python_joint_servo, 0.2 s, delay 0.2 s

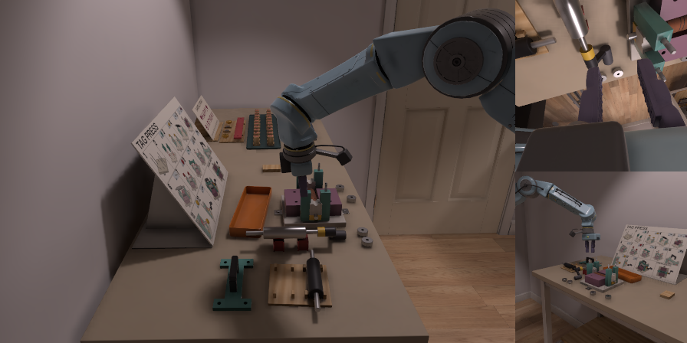R joints -15 53 -7 68 -25 70 -59, 701 97 142, 5 -17 -98, 81 -57 14, 33. Torso joints 580. Base. Camera 127 605 529, 76 -51 -41, -57 -82 -3
arm.servo_j([-0.263, 0.918, -0.118, 1.179, -0.438, 1.219, -1.036])
arm.gripper.move(0.033)
torso.move(0.580)
base.move(0.000, 0.000, 0.000)

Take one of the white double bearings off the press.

arm.servo_j([-0.058, 1.004, -0.011, 1.041, -0.357, 1.294, -1.268])
